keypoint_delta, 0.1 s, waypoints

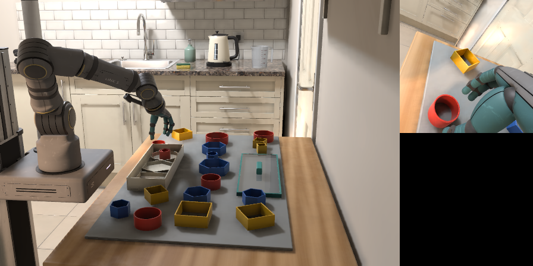R -139 419 1404, -16 98 12, 61 0 79, 53, tips 13 7 105, 18 72 105, 3 72 106. Base. Camera 487, 0 28 96, 100 1 0

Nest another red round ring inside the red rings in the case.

R499506511496498503494498504t500501500i500499500m500500500 B500501500
